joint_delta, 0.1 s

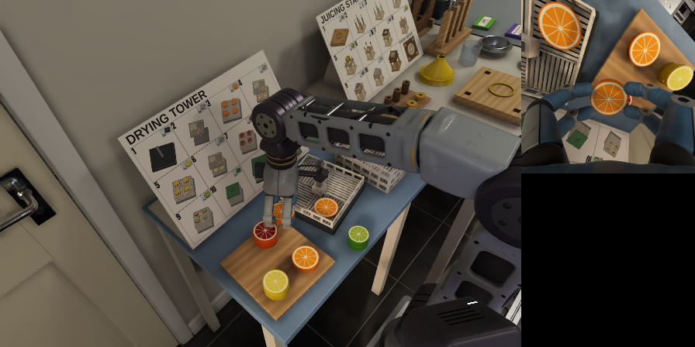R joints -5 -7 111 6 77 -120, 656 53 881, -3 9 -100, -56 83 9, 39, tips 19 -27 131, 18 28 131, -18 29 131, -18 -28 130. Torso joints 80. Camera 301 393 1538, 52 -44 -73, -71 -70 -9

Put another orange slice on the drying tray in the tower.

R572537471525499506485t500505498i500493498m500493497r500505498
